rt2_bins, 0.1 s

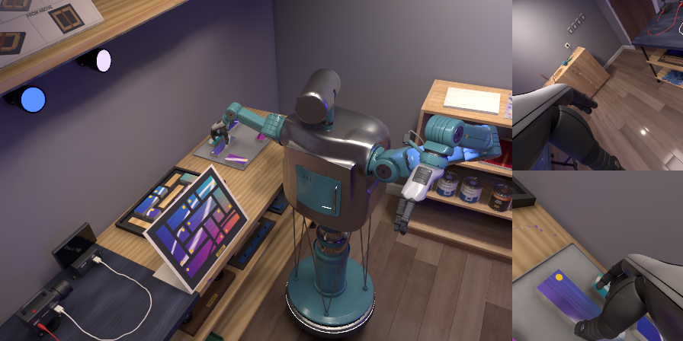R -64 -712 60, -1 1 -100, 16 -99 -1, 40, tips 15 9 125, 15 84 125, 6 44 74. L 386 416 510, 0 0 -100, -100 0 0, 96, tips 15 12 123, 21 -106 124, 4 -106 125. Base. Camera 1155 610 1271, -58 -52 -63, -61 79 -9

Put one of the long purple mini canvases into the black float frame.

0 125 128 125 128 128 127 149 128 128 128 128 128 128 128 128 128 128 128 128 128 128 128 0 128 128 128 128 128 128 128 128 128 128 128 128
